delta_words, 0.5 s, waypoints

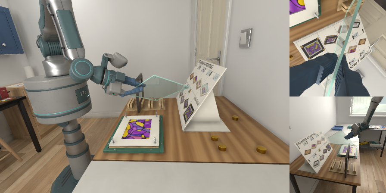R -27 156 592, 81 41 41, 8 -78 62, 3. Base. Camera 352, -3 32 95, 100 8 0

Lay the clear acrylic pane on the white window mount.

R left 67 down 60 near 35 tipaway 25 cw 31 tipright 4 close 3 B500500500
